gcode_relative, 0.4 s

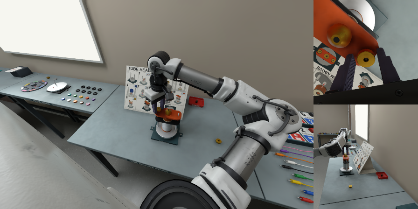R 568 204 183, 0 0 -100, -93 37 0, 36. Base. Camera 243 39 545, 65 35 -68, 47 -88 0

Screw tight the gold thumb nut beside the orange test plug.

G91 G1 X-0.4 Y0.3 Z0.3 A0.0 B0.0 C-20.3 S0.0
